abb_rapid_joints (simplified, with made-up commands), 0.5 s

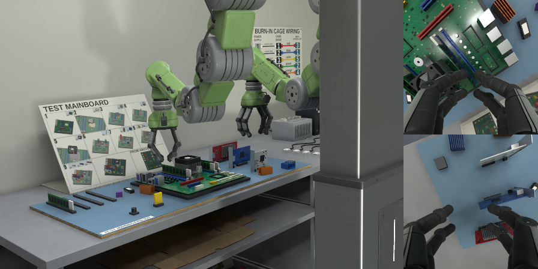R joints 19 1 39 75 113 156 19, 491 -334 980, 0 0 -100, 26 97 0, 56, tips 19 -36 146, 18 36 147, -18 36 147, -18 -36 147. L joints -19 22 16 70 126 140 17, 548 35 948, -1 0 -100, 62 79 -1, 10, tips 19 13 147, 18 -13 146, -18 -13 147, -18 13 146. Torso joints 818. Base. Camera -613 968 1258, 72 -68 -16, -69 -72 -4
T_ROB_R: MoveAbsJ [18.5,1.3,39.2,75.3,113.4,155.9,19.5], v10, fine, tool0;
T_ROB_R: g_MoveTo 55.7;
T_ROB_R: Set_thumb [18.6,-35.9,146.4];
T_ROB_R: Set_index [18.4,35.8,146.7];
T_ROB_R: Set_middle [-18.4,35.7,146.6];
T_ROB_R: Set_ring [-18.4,-35.9,146.7];
T_ROB_L: MoveAbsJ [-19.1,21.9,16.2,70.3,126.1,140.0,16.9], v10, fine, tool0;
T_ROB_L: g_MoveTo 9.8;
T_ROB_L: Set_thumb [18.6,13.1,146.6];
T_ROB_L: Set_index [18.4,-12.8,146.1];
T_ROB_L: Set_middle [-18.4,-12.9,146.6];
T_ROB_L: Set_ring [-18.4,12.8,146.5];
Set_torso [818.5];
Set_base [0.0,0.0,0.0];

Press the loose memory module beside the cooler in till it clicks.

T_ROB_R: MoveAbsJ [18.5,1.3,39.4,75.2,113.2,156.1,19.3], v10, fine, tool0;
T_ROB_R: g_MoveTo 56.0;
T_ROB_R: Set_thumb [18.6,-35.5,146.5];
T_ROB_R: Set_index [18.4,36.1,146.7];
T_ROB_R: Set_middle [-18.4,36.1,146.7];
T_ROB_R: Set_ring [-18.4,-36.2,146.7];
T_ROB_L: MoveAbsJ [-19.6,11.9,23.5,74.9,123.6,142.9,-28.9], v80, fine, tool0;
T_ROB_L: g_MoveTo 9.4;
T_ROB_L: Set_thumb [18.6,12.9,146.5];
T_ROB_L: Set_index [18.4,-12.5,146.0];
T_ROB_L: Set_middle [-18.4,-12.6,146.7];
T_ROB_L: Set_ring [-18.4,12.3,147.0];
Set_torso [817.6];
Set_base [0.1,0.0,0.0];
